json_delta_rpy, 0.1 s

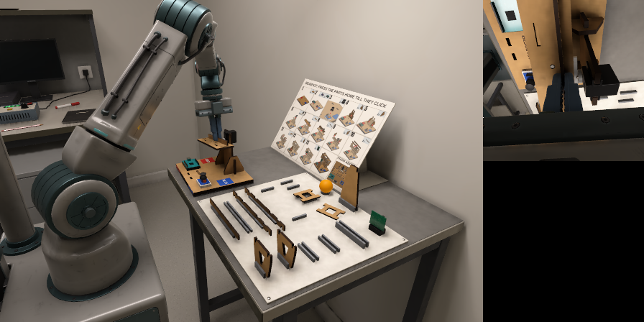R 460 356 999, 0 -21 -98, 100 -2 0, 3. Base. Camera 123 -554 1370, 38 82 -43, 90 -43 -1

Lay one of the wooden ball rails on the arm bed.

{"arm": {"position": {"x": 0.0, "y": 0.1, "z": 1.1}, "grip": 0.00}}
